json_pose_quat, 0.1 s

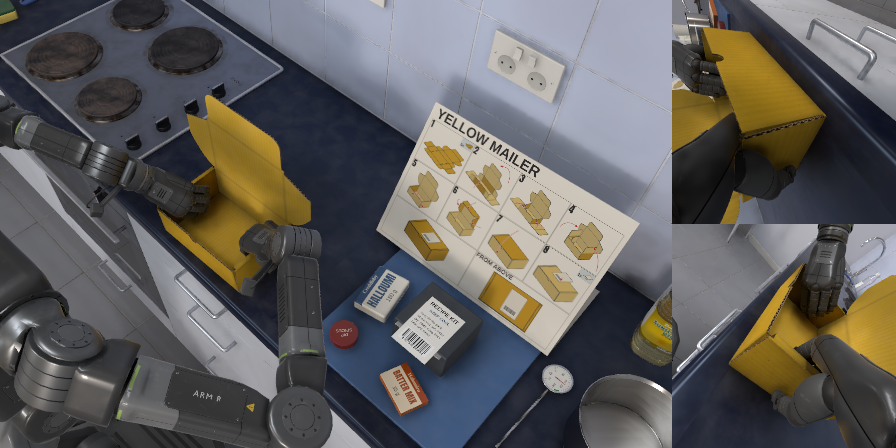R 423 -162 23, 15 6 -99, 3 100 7, 12, tips 15 37 122, 21 64 124, 4 65 124, -12 65 121, -28 66 109. L 443 64 24, 69 14 -71, -2 98 18, 5, tips 15 -39 123, 21 -60 125, 4 -59 125, -13 -56 121, -27 -58 109. Base. Camera -33 -742 1108, 46 39 -80, 66 -75 1
{"right": {"position": [0.423, -0.162, 0.023], "rotation": [0.075, 0.015, 0.997, 0.033], "gripper": 0.012, "thumb": [0.015, 0.037, 0.122], "index": [0.021, 0.064, 0.124], "middle": [0.004, 0.065, 0.124], "ring": [-0.012, 0.065, 0.121], "little": [-0.028, 0.066, 0.109]}, "left": {"position": [0.443, 0.064, 0.024], "rotation": [0.371, 0.027, 0.924, 0.088], "gripper": 0.005, "thumb": [0.015, -0.039, 0.123], "index": [0.021, -0.060, 0.125], "middle": [0.004, -0.059, 0.125], "ring": [-0.013, -0.056, 0.121], "little": [-0.027, -0.058, 0.109]}, "base": [0.000, 0.000, 0.000]}

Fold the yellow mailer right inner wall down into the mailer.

{"right": {"position": [0.423, -0.161, 0.024], "rotation": [0.075, 0.015, 0.997, 0.034], "gripper": 0.000, "thumb": [0.017, 0.056, 0.114], "index": [0.020, 0.053, 0.121], "middle": [0.004, 0.060, 0.122], "ring": [-0.012, 0.061, 0.120], "little": [-0.027, 0.065, 0.109]}, "left": {"position": [0.443, 0.066, 0.017], "rotation": [0.379, 0.026, 0.920, 0.092], "gripper": 0.000, "thumb": [0.015, -0.052, 0.118], "index": [0.020, -0.051, 0.122], "middle": [0.004, -0.056, 0.123], "ring": [-0.013, -0.053, 0.120]}}
